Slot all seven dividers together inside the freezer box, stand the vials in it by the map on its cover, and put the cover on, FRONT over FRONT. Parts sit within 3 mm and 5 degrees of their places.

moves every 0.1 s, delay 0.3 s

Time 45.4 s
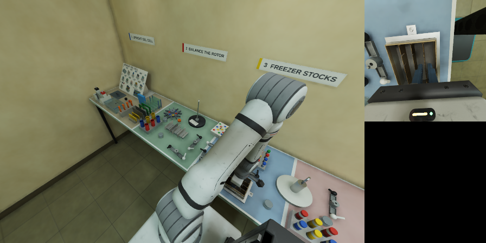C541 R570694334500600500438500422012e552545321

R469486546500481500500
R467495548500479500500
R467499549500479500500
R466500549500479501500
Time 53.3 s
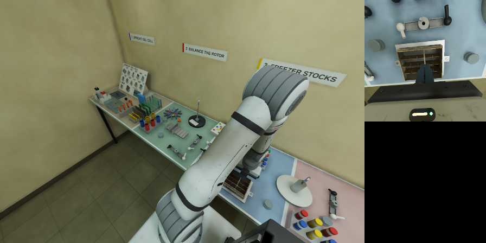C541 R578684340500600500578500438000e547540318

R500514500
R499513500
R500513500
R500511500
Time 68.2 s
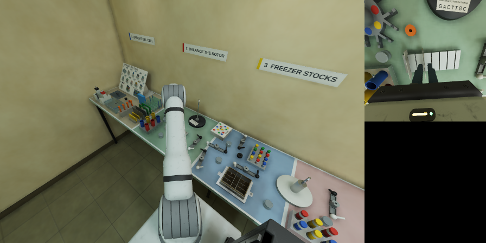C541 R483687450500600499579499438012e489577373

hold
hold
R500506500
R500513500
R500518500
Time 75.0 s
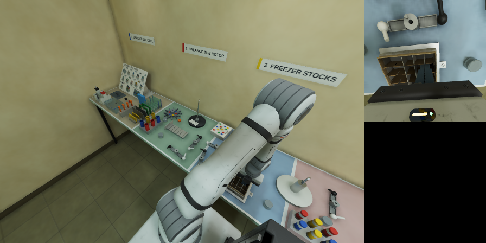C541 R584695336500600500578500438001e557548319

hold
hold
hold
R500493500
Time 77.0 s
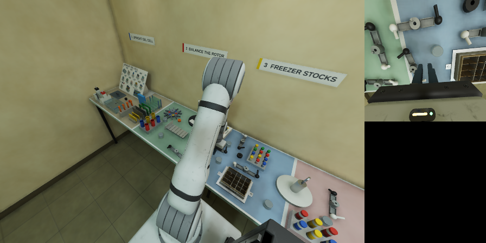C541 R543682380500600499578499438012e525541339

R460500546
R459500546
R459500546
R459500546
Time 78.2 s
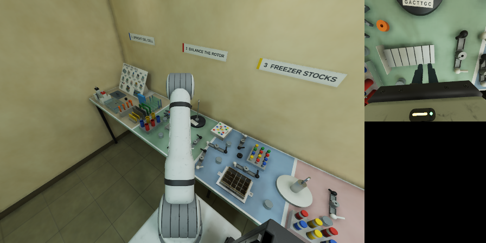C541 R494682435500600499578499438012e496561364

R464509541
R472514532
R483516519
R494512508
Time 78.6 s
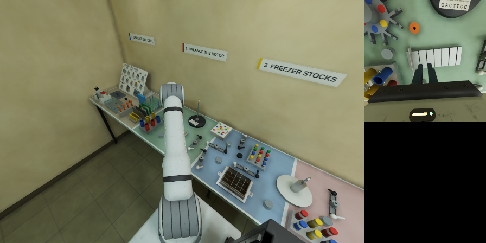C541 R478683453500600499578499438012e488575372

R499506502
R500501501501499500500
R500500500
hold
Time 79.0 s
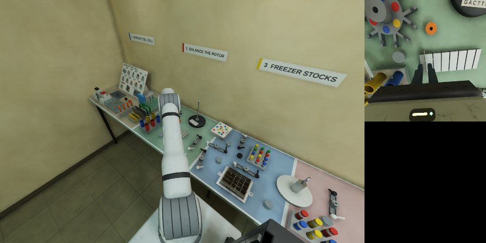C541 R472689460500600499578499438012e484589377

hold
hold
R500507500
R501513500
R501517499
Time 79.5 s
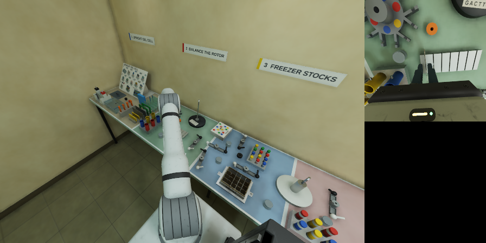C541 R472689460500600500579500438012e484589377

R501514500
R500508500
R500503500
hold
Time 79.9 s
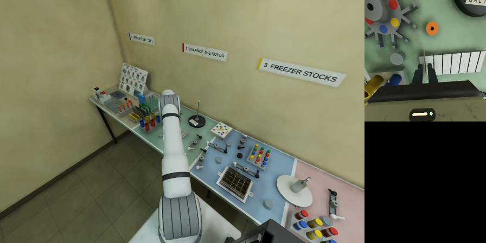C541 R472693459500600500579500438012e484591377

hold
hold
hold
R500500500500500500488
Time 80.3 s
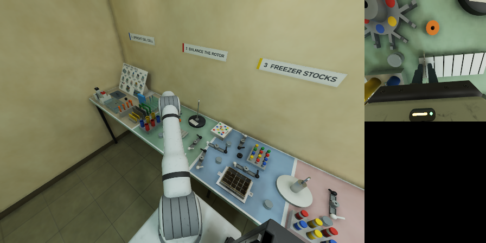C541 R472695459500600500579500438012e484593378

hold
hold
hold
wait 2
R500494500
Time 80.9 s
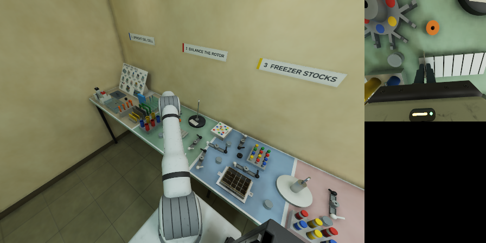C541 R472695460500600500579500438001e484593378

R500485500
R501470499
R501456498
R508452491
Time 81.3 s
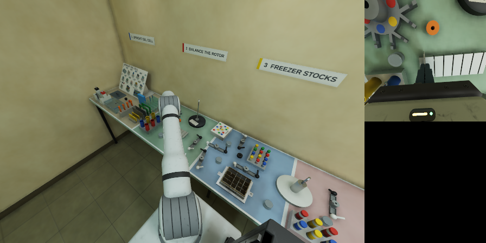C541 R472694460500600500579500438000e484593378

R520462477
R531478464
R536490457
R537497455
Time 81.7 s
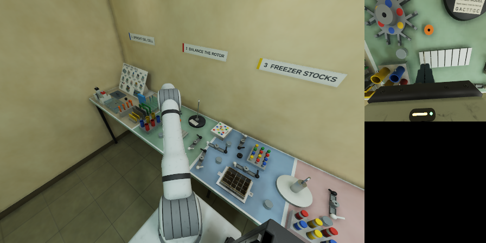C541 R474678457500600500579500438000e485582374

R538500455
R539500456
R538500456
R538500456
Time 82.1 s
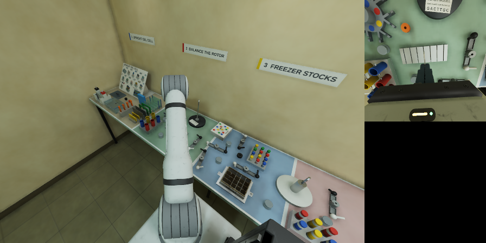C541 R488674441500600500579500438000e491563365

R538500455
R538500455
R538500455
R538500456
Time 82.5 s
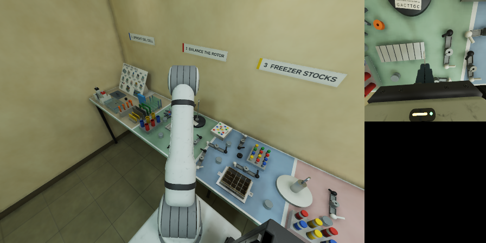C541 R503674423500600501579500438000e499552356

R538500456
R538500456
R538499456
R538499456
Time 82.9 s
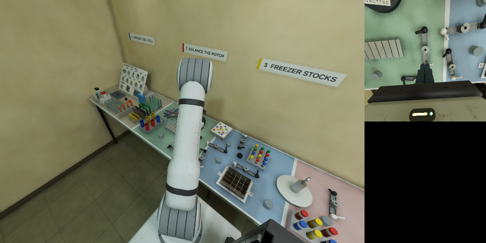C541 R519674405500600500579500438000e507544348

R538500455
R538500455
R538500455
R538500456
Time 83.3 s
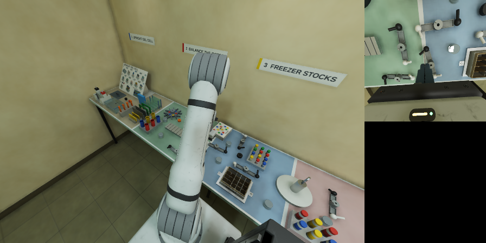C541 R536674386500600500579500438000e518538337

R538500456
R538501456
R538502456
R536508459
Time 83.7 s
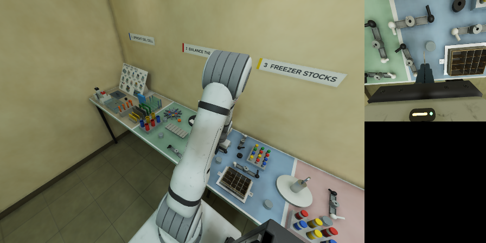C541 R549674370500600501579500438000e524535330

R532516464
R523521474
R513520486
R505514495
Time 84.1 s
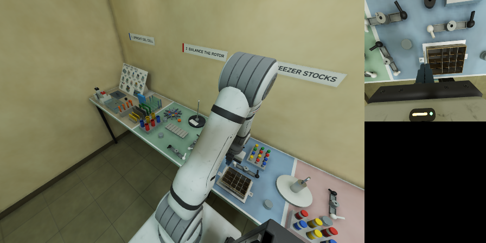C541 R564676353500600500579501438000e533534322

hold
R500501500500501500500
hold
hold
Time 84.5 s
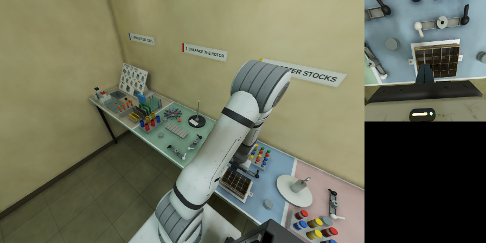C541 R569683348500600500579500438000e541538322

R500500501
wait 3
R499503500
R499507500500499500500
R499511500
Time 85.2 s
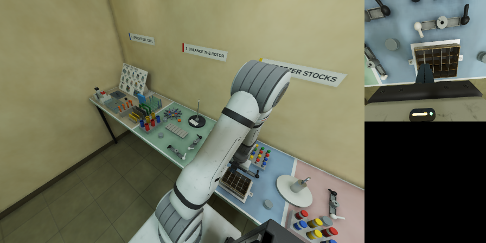C541 R569683348500600500578500438000e541539322

R500512501
R500513501
R500513500
R500514500
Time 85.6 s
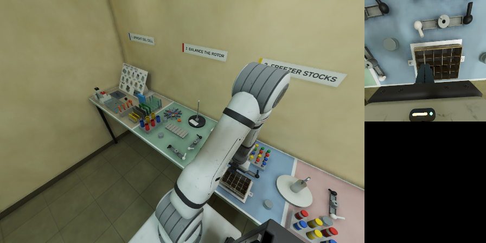C541 R568686348500600500579500438000e543540324

R500514500
R500513500
R500511500
R500507500
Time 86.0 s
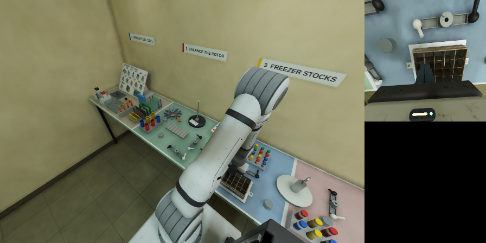C541 R568691348500600500579500438000e546544327

hold
hold
R500502500500500500521
hold
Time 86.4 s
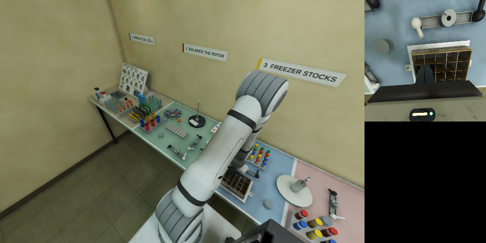C541 R568695348500600500579500438000e548547329

hold
R500501500501500499500
hold
hold
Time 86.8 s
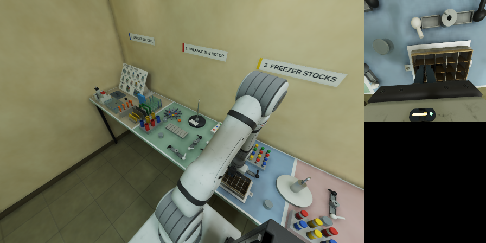C541 R568695348499600499579500438010e548547329

R500494500
R500485500
R505474505500503500500
R515467513500507500500
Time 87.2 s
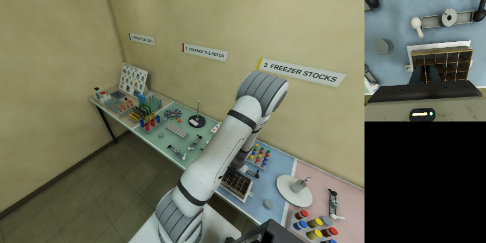C541 R568695348500600500579500438021e548547329

R528470523500512500500
R538482531500517500500
R544493536500520500500
R545499538500520500500
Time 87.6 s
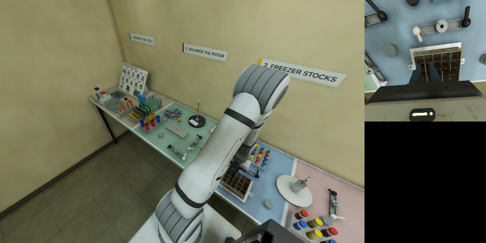C541 R572685351500600500575500434021e544542325

R545500537500520500500
R545500536500520500500
R546499537500520500500
R545499537500520500500
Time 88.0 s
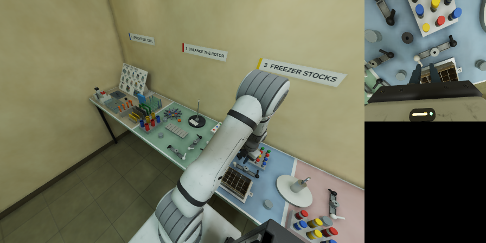C541 R589682366500600500555500416021e548546328

R542500535501519499500
R539502532501517499500
R531502526500514499500
R521503518500509500500
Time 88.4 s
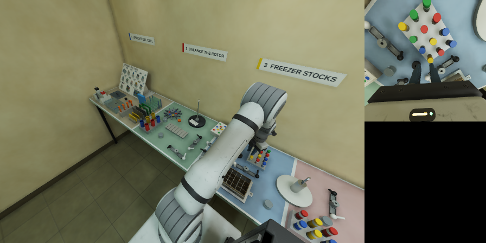C541 R607682380499600499529500404021e556557334

R511503510501505500500
hold
hold
hold
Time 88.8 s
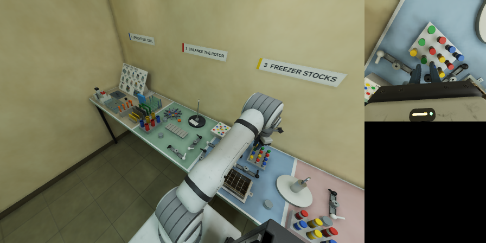C541 R618683390499600500512500401021e562570339

hold
hold
R500507500500500500505
R500514500
R500518500
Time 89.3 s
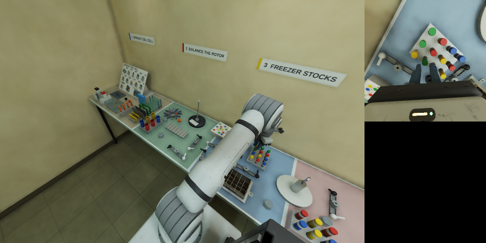C541 R619683390500600500512501401021e562570339

R500515501
R500510500
hold
hold
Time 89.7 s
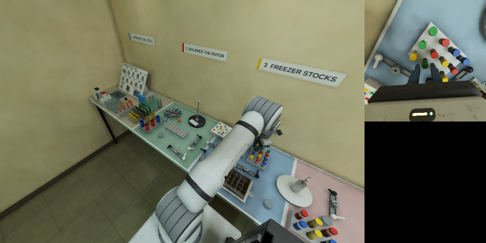C541 R619688390499600500512500401026e563572340

hold
R500500500500500500487
hold
hold
hold
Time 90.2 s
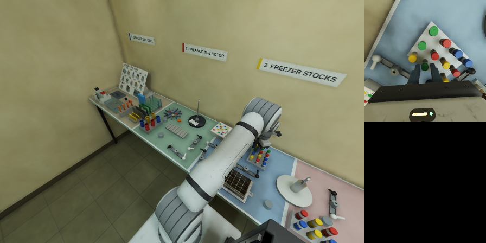C541 R619690390500600500512501401026e564574341

R500498501
R500489500500500500495
R500477500
R499459499
R497450496
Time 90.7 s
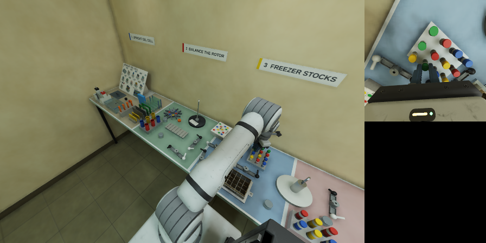C541 R619690390499600500512501401017e564574341

R488459480
R478477461499500500500
R471492449
R469497447
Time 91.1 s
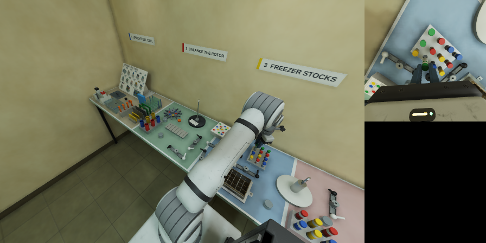C541 R618676390500600501512501401017e560565338

R469500447
R469500448
R470501447
R470503448
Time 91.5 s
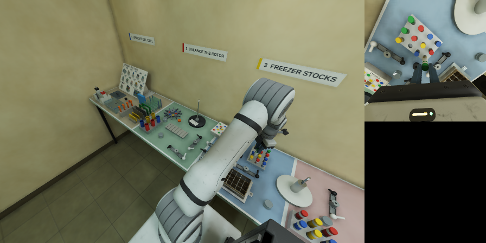C541 R609670372500600500512500401017e554550327

R473509452
R476516459
R484519473
R492517487
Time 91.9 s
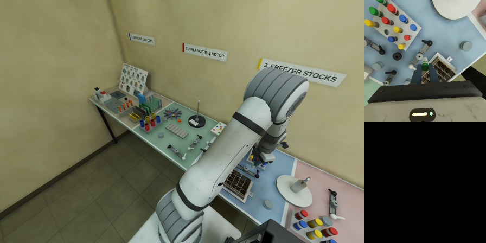C541 R595671349500600500512500401017e547538315

R498510497
hold
hold
hold
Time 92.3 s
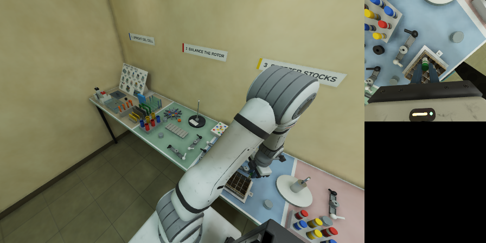C541 R590677339500600500512500401017e548539313

hold
R500508500
R500516499
R500524499
R501525500
